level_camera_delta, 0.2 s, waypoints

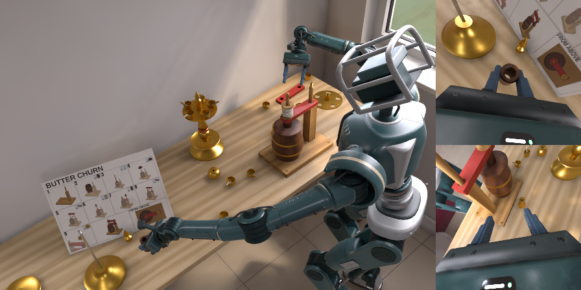R 203 1125 1516, -25 71 -66, -94 0 35, 65. L -413 1286 845, -66 71 25, 36 1 93, 32. Base. Camera 2141, -8 70 71, 99 11 0

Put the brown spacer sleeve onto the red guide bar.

R500500500 L500494500500500500468 B500500500
